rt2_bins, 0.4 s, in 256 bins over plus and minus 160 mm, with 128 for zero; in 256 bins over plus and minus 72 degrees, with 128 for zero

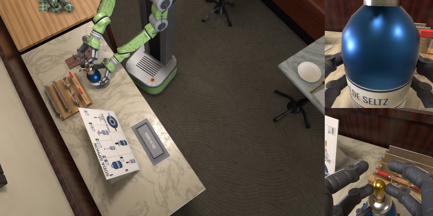R 602 32 1093, 87 9 -48, 11 -99 0, 25, tips 18 -21 147, 18 20 147, -18 15 144, -18 -15 144. L 595 34 887, 97 -17 -17, -17 -98 0, 82, tips 18 50 147, 18 -49 147, -18 -48 147, -18 50 147. Base. Camera 872 798 2180, -27 -20 -94, -60 80 0

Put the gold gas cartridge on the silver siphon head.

0 126 128 132 128 128 128 189 128 125 128 128 131 128 128 136 129 128 120 129 128 128 128 128 128 128 119 128 128 128 128 128 128 128 128 128 128 128 128 128 128 128
